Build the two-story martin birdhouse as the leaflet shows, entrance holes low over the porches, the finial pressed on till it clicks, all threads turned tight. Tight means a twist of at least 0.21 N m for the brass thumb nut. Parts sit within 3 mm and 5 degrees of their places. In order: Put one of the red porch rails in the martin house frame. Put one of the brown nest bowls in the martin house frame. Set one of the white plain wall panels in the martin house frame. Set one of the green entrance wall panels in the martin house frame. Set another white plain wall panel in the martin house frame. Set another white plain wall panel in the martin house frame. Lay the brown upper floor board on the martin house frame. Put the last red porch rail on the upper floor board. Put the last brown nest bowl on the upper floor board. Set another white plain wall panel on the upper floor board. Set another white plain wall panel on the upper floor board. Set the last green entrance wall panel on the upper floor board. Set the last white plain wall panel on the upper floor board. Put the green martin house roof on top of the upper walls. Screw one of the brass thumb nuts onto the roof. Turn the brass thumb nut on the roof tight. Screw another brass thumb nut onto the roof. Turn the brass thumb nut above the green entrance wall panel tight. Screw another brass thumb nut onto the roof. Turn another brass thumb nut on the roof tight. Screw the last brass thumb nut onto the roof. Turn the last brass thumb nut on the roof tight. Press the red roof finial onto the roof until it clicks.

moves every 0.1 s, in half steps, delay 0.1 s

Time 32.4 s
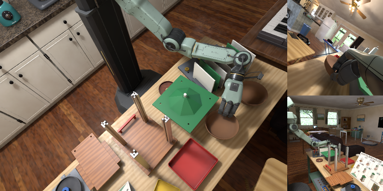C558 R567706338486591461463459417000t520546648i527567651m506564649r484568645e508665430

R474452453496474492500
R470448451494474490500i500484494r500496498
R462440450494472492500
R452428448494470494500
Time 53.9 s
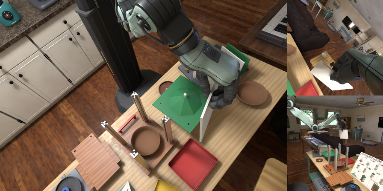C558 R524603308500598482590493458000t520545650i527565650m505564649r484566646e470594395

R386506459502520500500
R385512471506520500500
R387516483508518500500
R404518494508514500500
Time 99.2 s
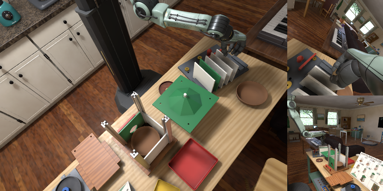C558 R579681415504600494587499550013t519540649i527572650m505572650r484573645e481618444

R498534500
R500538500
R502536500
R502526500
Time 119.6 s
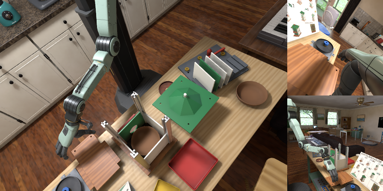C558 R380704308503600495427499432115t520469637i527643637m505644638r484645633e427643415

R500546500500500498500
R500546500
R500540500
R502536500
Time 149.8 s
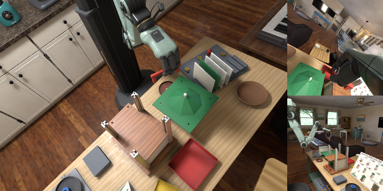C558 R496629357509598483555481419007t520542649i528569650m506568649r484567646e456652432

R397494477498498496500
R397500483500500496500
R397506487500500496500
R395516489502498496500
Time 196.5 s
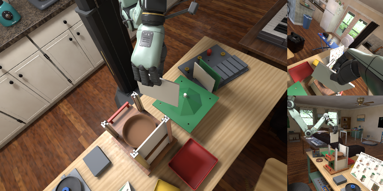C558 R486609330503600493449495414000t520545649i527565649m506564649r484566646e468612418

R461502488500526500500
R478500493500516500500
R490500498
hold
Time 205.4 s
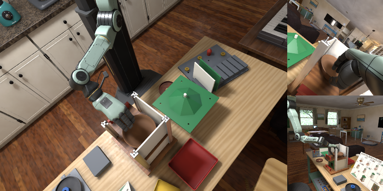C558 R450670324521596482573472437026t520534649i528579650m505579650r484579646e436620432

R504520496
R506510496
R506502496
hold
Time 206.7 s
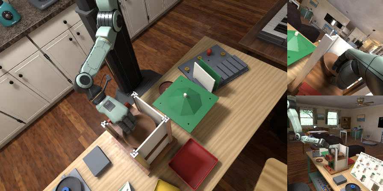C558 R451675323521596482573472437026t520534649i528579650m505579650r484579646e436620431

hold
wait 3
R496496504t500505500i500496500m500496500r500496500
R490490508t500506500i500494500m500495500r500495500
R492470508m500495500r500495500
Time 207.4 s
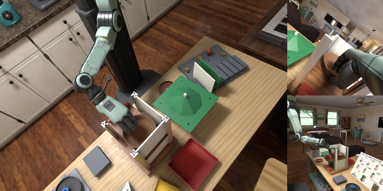C558 R451675323521596482573472437024t520535649i528578650m505578650r484578646e436620431

R498450506t500504499i500498499m500499499r500497500
R502442502502498500500t501511497i499494498m500497499r500497500
R512442499t500501500i500499500m500499500r500499500
R530434495500494502500t499498501
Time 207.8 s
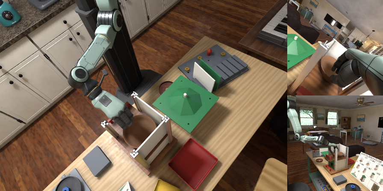C558 R450663324521596482573473438008t520545647i527571649m505573649r484572646e436620432

R550424492500488504500
R570416493502484506500
R586418498502480506500t500499500
R600432508500476506500
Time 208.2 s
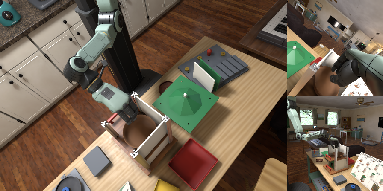C558 R462647323518597484580476445013t519541649i527572650m505573650r484573646e440618426

R609448517498474508500
R613472529498472508500
R616494539498470508500
R612514549498470506500
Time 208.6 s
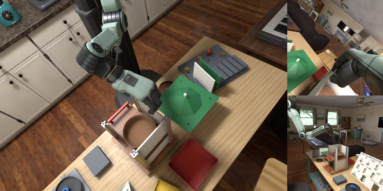C558 R486637328515598487591482462013t519540649i527572650m505573650r484573646e448617423

R607526555498470506500
R603536562498470506500
R597540566496472504500
R591544572496472504500
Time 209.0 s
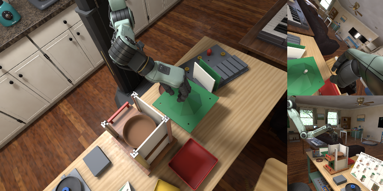C558 R507642339512599488597486482013t519540649i527572650m505573650r484573646e454618426

R587546576496472504500
R584550578496472504500
R580552583496472504500
R574552585496472504500
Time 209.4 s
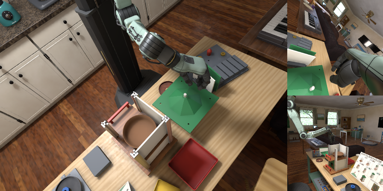C558 R527653355510599487599490503013t519540649i527572650m505573650r484573646e459620434

R568554589496472502500
R562556591494470502500
R558558594494472502500
R552558594494472502500
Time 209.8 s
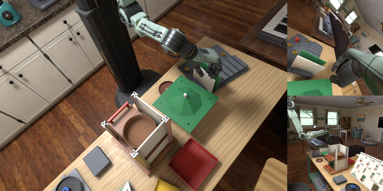C558 R544666378509598485596495528013t519540649i527572650m505573650r484573646e462623444

R544558590494474502500
R536552579496478500500
R525542565498482500500
R516528543498486500500
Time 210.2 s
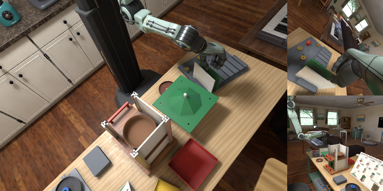C558 R552677394510598483590499544013t519540649i527572650m505573650r484573646e462624449

R509516526498492500500
R503508512
hold
hold
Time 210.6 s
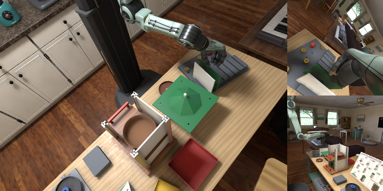C558 R555682401510598482587500550013t519540649i527572650m505573650r484573646e462624451

hold
hold
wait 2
R498510498
R498522498502498498500
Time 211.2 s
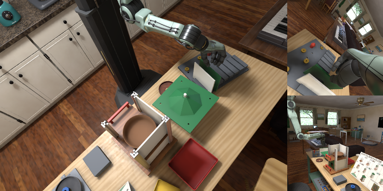C558 R555682401511598482587500550013t519540649i527572650m505573650r484573646e462624451

R498534498
R500538498
R502534500
R502524502
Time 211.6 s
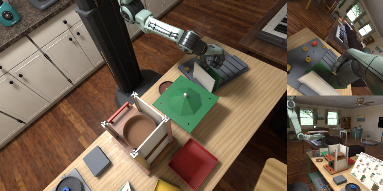C558 R555689401511598483586499550013t519540649i527572650m505573650r484573646e463624450

R500512502
R500504500
hold
hold
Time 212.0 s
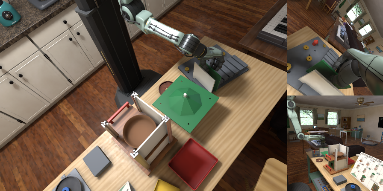C558 R555692401512598483586499551013t519540649i527572650m505573650r484573646e463624450

Rt501509499i500495500m500493499r500494500
hold
Ri500494499m500493498
Rt500505499i500494498m500493498
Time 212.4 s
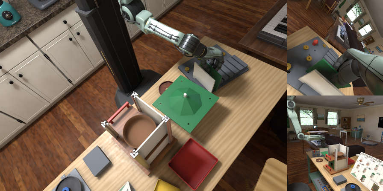C558 R555692401512598483586499550003t520545649i528568650m505568649r484568646e463624450

Rt500508498i499491497m500492497r500497499
Rt500512497m500492497r500496498
Rt500516496i499492497m501491496r500499499
Rt501519494i499491496m501491495
Rt501522492i500490496m502490494r500501501
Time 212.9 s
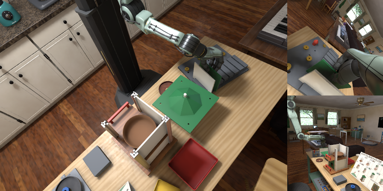C558 R555692401511598483586499551001t519545649i527565649m505565649r484566645e463624450

hold
hold
R500490500t500504498i500497499m499497499
R500476500t501507497i499494498m499495498
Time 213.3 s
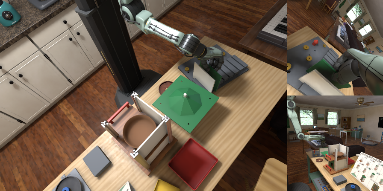C558 R555691401511598483586499551001t520545649i528565649m507565649r484567646e463624450

R500458500t501510496i499492497m499494497
R500444500t501515494i499491496m500492495
R500434494502500496500t501519493i499490496m500491495
R499430486504502492500t501522492m500491495
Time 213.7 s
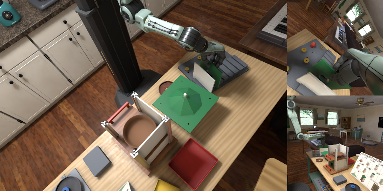C558 R555679400513598483586497550001t520544649i527565649m505564648r484567646e462624450

R497418470507502486500
R492404454509504480500
R481398443507508480500
R473400435505512482500
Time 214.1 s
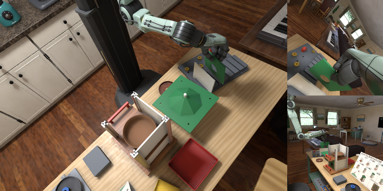C558 R553659392526596487587483547000t519545648i526565649m504563648r484567646e462623446

R463406432503518488500
R451412428502522494500
R441420429498526498500
R433428429498530502500
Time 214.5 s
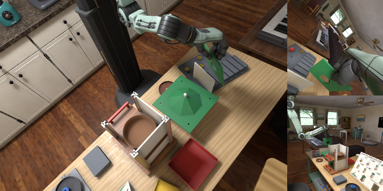C558 R543639376530594484592477532000t519545648i526565649m504563648r484567646e460622441

R427434431498534506500
R421436431498534508500
R417438434498536510500
R413442438498536510500
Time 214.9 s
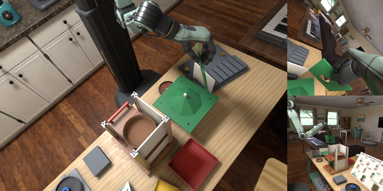C558 R525625361520595476598481508000t519545648i526565649m504563648r484567646e458621435

R409448440498536510500
R407450440498536510500
R403454438500536510500
R401460438500536508500
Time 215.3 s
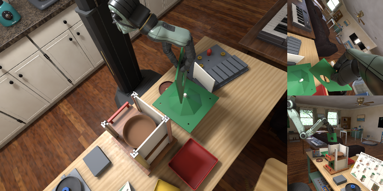C558 R504614348507596472597487482000t519545648i526565649m504563648r484567646e455618427

R397468440500536508500
R393472443500534508500
R391478445500532506500
R388488451502530504500
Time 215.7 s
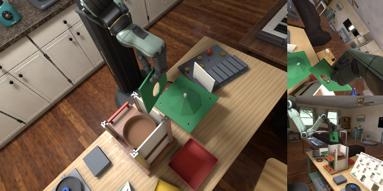C558 R484609337497596472591491460000t519545648i526565649m504563648r484567646e451616421

R386496461504530504500
R389504471506528504500
R403510484506522504500
R422512493508516504500
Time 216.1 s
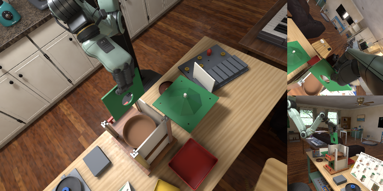C558 R457609329490597478580495440000t519545648i526565649m504563648r484567646e441614417

R448508498506512504500
R468504501504508502500
R486504501
hold
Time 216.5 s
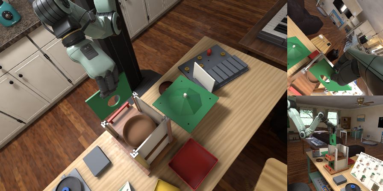C558 R449610329488598483576498435000t519545648i526565649m504563648r484567646e438613416

hold
hold
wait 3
R500502502
R500504500502498500500
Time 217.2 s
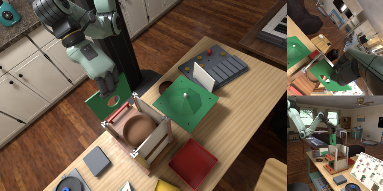C558 R449610329488598483576498435000t519545648i526565649m504563648r484567646e438613416

R500510500504496498500
R500514498504494498500
R498516498504494498500
R500514500506496498500
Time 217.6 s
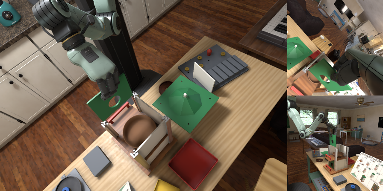C558 R449613329490598485579499438000t519545648i526565649m504563648r484567646e438613416

R500514500
R500514500500498500500
R500514502
R500512500500500500500
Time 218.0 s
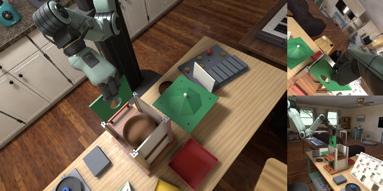C558 R449616329491599487580499440000t519545648i526565649m504563648r484567646e438613417

R500510500
R500508500
R500506500
hold
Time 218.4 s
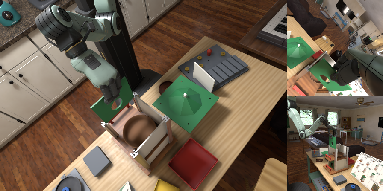C558 R449619329491599487580499440000t519545648i526565649m504563648r484567646e438614418

R500500502
hold
hold
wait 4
R500508500
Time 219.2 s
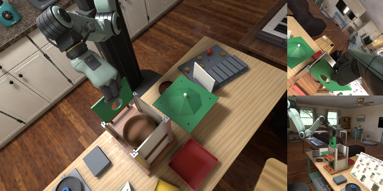C558 R449619329491599487580499440000t519545648i526565649m504563648r484567646e438614418

R500518500
R500536500
R500552500
R500566502
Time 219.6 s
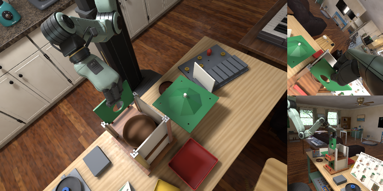C558 R449626329491599487580500440000t519545648i526565649m504563648r484567646e439616422

R500572502
R500574500
R500572500
R500564500
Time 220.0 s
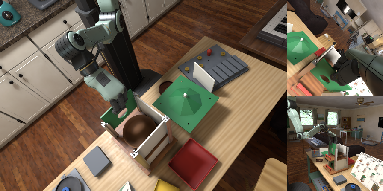C558 R449641329491599487580500440000t519545648i526565649m504563647r484567646e440618427

R500552500
R500538502
R500522502
hold
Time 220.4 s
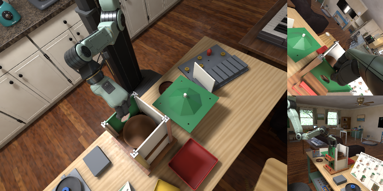C558 R449652329491599487580500440000t519545648i526565649m504563648r484567646e440620431

hold
R500500500
hold
Rt500503499i501498499m501500500
Rt500501500i500499500
Rt500500499i499500500m499500500
Rt500500499i499500500m499500500r500501500
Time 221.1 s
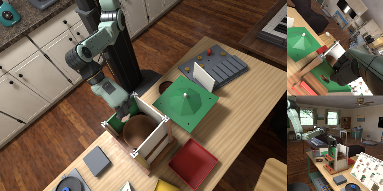C558 R449652329491599487580499440003t520543649i526567650m505564648r484567646e440620432

Ri500501500m499501500r500502500
Rt500499500
Rt500498500i500503499m500503499r500504500
Rt500497500i500503499
R500490500m500503500r500503500
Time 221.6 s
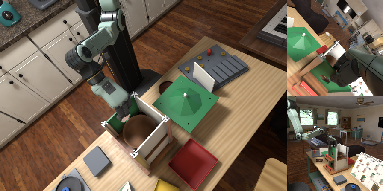C558 R449652329491599487580500440007t519542648i526568649m504566647r484570646e440620432

R500478500i501502501m501503502r500503500
R500462500m501504502
R502450500i501501501r500501500
R510452502502496500500
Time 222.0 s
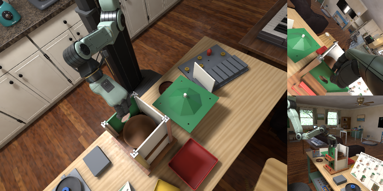C558 R449646329490599486580499440012t519540648i527571650m505571649r484573646e440619429

R522464505504492500500
R547476512508484498500
R573482517510474498500
R593492526514468499500
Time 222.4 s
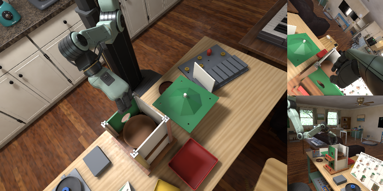C558 R456638331492599489585501447013t520540648i527572650m505572649r484573646e442618425

R610500535516462499500
R614508543516460499500
R610518547516460499500
R608526551516460499500m501501501
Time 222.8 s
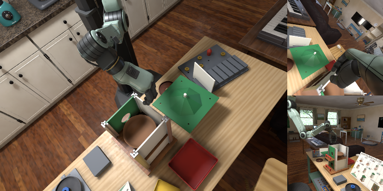C558 R480639339493600499596506474013t520540648i527572650m505572649r484573646e450616421

R605532555514462501500
R601540560510466502500
R599544562508468500500
R595548564506470498500
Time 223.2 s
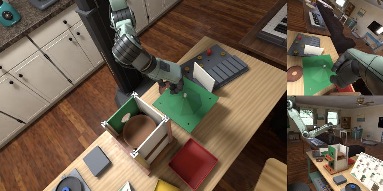C558 R503647352491599506600509502013t520540648i527572650m506573650r484573646e458616422

R589552566504472496500
R585556568502474494500
R581560572502476494500
R577562575502478494500
